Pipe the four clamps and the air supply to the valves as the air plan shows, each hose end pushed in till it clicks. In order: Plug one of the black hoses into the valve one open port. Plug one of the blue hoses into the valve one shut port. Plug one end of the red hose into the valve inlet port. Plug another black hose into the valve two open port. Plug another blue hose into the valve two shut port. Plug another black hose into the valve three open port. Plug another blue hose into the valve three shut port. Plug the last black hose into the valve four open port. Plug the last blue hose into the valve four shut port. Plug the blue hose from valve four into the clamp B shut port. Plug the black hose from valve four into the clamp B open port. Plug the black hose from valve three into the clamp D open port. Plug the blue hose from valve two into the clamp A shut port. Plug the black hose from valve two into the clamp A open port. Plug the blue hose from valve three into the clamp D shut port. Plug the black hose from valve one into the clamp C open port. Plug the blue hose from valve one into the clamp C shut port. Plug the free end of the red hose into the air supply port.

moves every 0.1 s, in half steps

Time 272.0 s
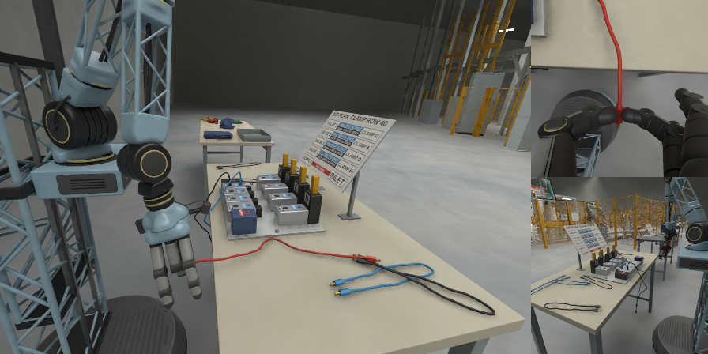C519 R454604375523597507523501403004t500485658i530596675m500512661r470596676e431426404

R462542493e537532473
R472536495e535532477
R480530496498500502500e532528483
R488522496e524522489
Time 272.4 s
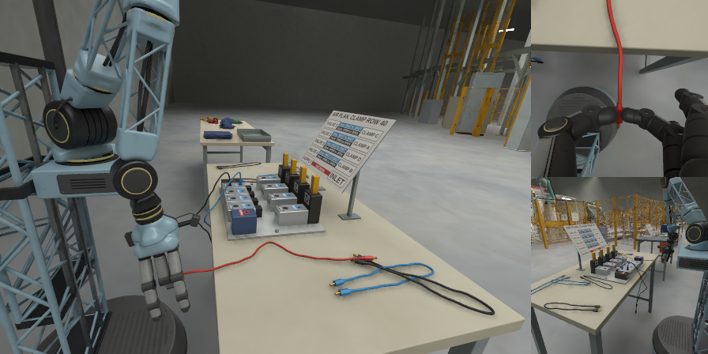C519 R447613373523597506523501403004t500485658i530596675m500512661r470596676e438433399

R492516498500500500500e516516494
R494510498e510510496
hold
hold
Rt500516490i500499501m500472478r500499501
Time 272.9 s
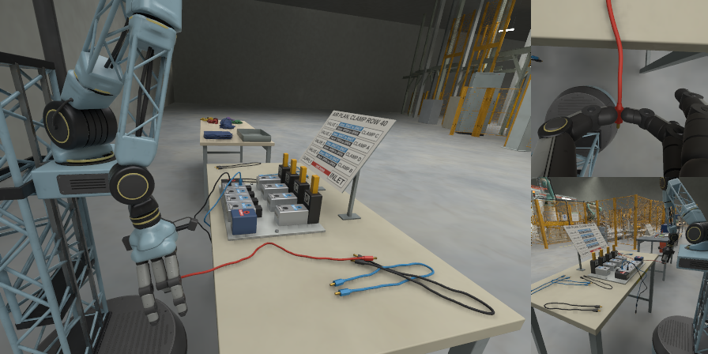C519 R446614373523597506523501403004t500485658i530596676m500512661r470596676e441436398

Rt500512496i500502499m500475486r500502499
Rt500492514i500512494m500499510r500512494
Rt500453524i500517491m500544523r500517491
Rt500434517i500524484m500566518r500524484
